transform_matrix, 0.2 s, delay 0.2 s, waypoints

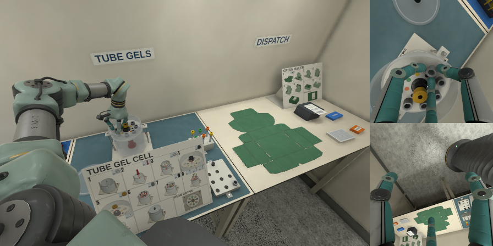R 308 -460 1345, 0 0 -100, 0 100 0, 142, tips 0 -82 147, 71 41 147, -71 41 147. L 394 652 1019, -21 21 -96, -46 84 29, 27, tips 0 21 146, 19 -11 146, -19 -11 146. Base. Head 33 40. Camera 96 46 1549, 64 41 -65, 54 -84 0
right matrix: -1.000 0.001 -0.002 0.308 0.001 1.000 0.001 -0.460 0.002 0.001 -1.000 1.345; gripper: 0.142; thumb: 0.000 -0.082 0.147; index: 0.071 0.041 0.147; middle: -0.071 0.041 0.147
left matrix: -0.862 -0.462 -0.208 0.394 -0.500 0.840 0.211 0.652 0.077 0.285 -0.955 1.019; gripper: 0.027; thumb: 0.000 0.021 0.146; index: 0.019 -0.011 0.146; middle: -0.019 -0.011 0.146
base: 0.000 0.000 0.000
head: 0.572 0.701

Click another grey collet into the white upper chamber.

right matrix: -1.000 0.001 -0.001 0.308 0.001 1.000 0.001 -0.460 0.001 0.001 -1.000 1.345
left matrix: -0.862 -0.462 -0.207 0.393 -0.501 0.840 0.210 0.652 0.077 0.285 -0.955 1.026; gripper: 0.029; thumb: 0.000 0.022 0.146; index: 0.018 -0.010 0.147; middle: -0.021 -0.012 0.147
base: 0.000 0.000 -0.001
